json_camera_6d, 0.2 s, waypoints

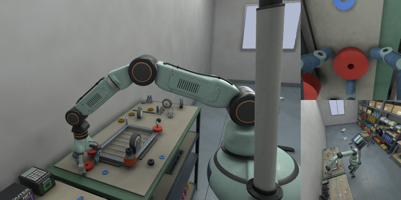R -292 298 926, 5 94 34, -84 22 -49, 71, tips 0 -43 146, 38 22 147, -38 22 146. Base. Camera 607, -4 -94 -34
{"arm": {"position": [-0.292, 0.298, 0.926], "rotation": [0.538, 0.263, -0.801, -0.842, 0.220, -0.493], "gripper": 0.071, "thumb": [0.000, -0.043, 0.146], "index": [0.038, 0.022, 0.147], "middle": [-0.038, 0.022, 0.146]}, "base": [0.000, 0.000, 0.000]}

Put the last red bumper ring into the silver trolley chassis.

{"arm": {"position": [-0.292, 0.298, 0.926], "rotation": [0.538, 0.263, -0.801, -0.842, 0.220, -0.493], "gripper": 0.048, "thumb": [0.000, -0.031, 0.146], "index": [0.028, 0.016, 0.147], "middle": [-0.028, 0.016, 0.146]}, "base": [0.000, 0.000, 0.000]}
